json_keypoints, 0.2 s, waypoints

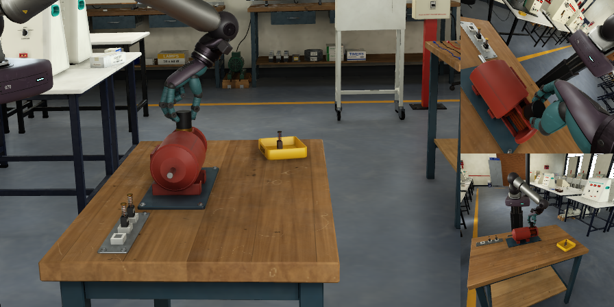R 503 187 160, 0 0 -100, -75 -66 0, 29, tips 11 24 124, 24 66 125, 6 69 124, -10 43 56, -22 42 51. Base. Camera 1358 -1441 531, -40 88 -25, 91 40 -3
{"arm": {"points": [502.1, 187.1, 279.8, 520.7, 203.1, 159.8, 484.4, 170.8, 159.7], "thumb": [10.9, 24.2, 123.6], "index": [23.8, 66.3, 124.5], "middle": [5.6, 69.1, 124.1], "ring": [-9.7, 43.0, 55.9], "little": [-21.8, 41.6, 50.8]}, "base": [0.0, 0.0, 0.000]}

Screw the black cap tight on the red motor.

{"arm": {"points": [499.5, 187.9, 280.0, 515.0, 193.6, 160.0, 484.6, 181.3, 160.0], "thumb": [21.3, 62.0, 108.2], "index": [21.3, 49.8, 118.8], "middle": [5.5, 53.1, 117.7], "ring": [-10.2, 42.5, 56.0], "little": [-21.1, 40.8, 51.6]}}
